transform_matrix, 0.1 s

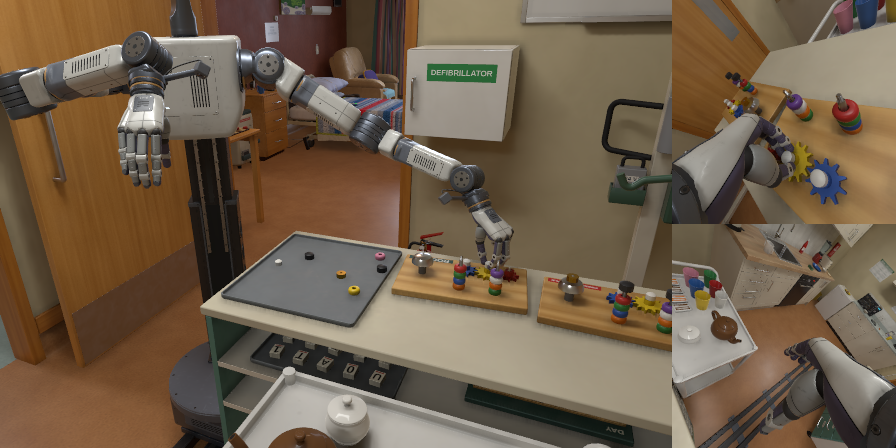R 624 20 388, 0 0 -100, 100 0 0, 96, tips 15 -12 123, 21 106 124, 4 106 125, -13 107 122, -28 104 102. L 472 755 60, 0 0 -100, -88 -48 0, 12, tips 14 -32 124, 24 -59 126, 7 -60 126, -10 -43 56, -22 -42 51. Base. Camera 1531 250 640, -92 10 -39, 12 99 -2
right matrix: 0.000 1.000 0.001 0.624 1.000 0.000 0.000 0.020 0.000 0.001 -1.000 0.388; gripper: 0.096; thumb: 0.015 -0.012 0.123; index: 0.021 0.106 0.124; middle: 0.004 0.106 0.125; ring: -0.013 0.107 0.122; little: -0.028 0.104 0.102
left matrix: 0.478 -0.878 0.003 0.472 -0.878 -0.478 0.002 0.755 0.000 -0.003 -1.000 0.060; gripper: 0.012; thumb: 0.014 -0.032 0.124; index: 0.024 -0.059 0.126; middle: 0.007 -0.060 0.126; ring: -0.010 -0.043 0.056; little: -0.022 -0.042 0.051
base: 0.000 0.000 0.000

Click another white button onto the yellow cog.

right matrix: 0.000 1.000 0.000 0.625 1.000 0.000 0.000 0.020 0.000 0.000 -1.000 0.387
left matrix: 0.478 -0.878 0.002 0.472 -0.878 -0.478 0.001 0.755 0.000 -0.002 -1.000 0.059; gripper: 0.000; thumb: 0.015 -0.039 0.123; index: 0.023 -0.055 0.124; middle: 0.007 -0.057 0.125; little: -0.021 -0.041 0.052
